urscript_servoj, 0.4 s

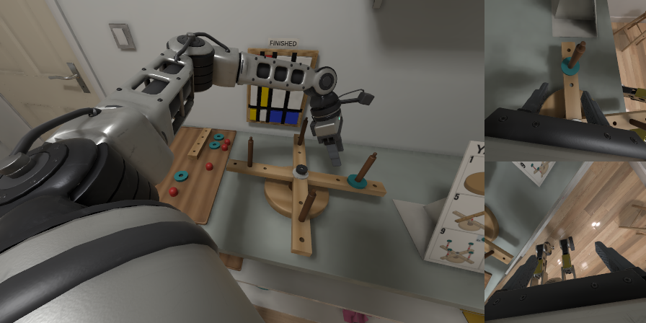R joints 115 50 -93 117 -68 97 -112, 363 -178 269, 0 0 -100, 0 -100 0, 110. L joints 104 45 -112 83 121 -56 138, 550 174 166, 18 -47 -87, -93 -36 0, 63. Torso joints 393. Base. Head 49 41. Camera 95 64 474, 49 57 -66, 76 -65 0
servoj([2.0059, 0.8657, -1.6166, 2.0360, -1.1887, 1.6964, -1.9532]) # right
rq_move(0) # right
servoj([1.8164, 0.7822, -1.9492, 1.4491, 2.1114, -0.9726, 2.4161]) # left
rq_move(108) # left
set_torso([0.393])
set_base([0.000, 0.000, 0.0000])
set_head([0.8592, 0.7213])

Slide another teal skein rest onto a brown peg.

servoj([2.0053, 0.8658, -1.6172, 2.0368, -1.1900, 1.6958, -1.9528]) # right
servoj([1.8676, 1.0631, -2.0007, 1.5925, 2.0140, -0.9594, 2.5117]) # left
set_base([0.000, 0.000, -0.0002])
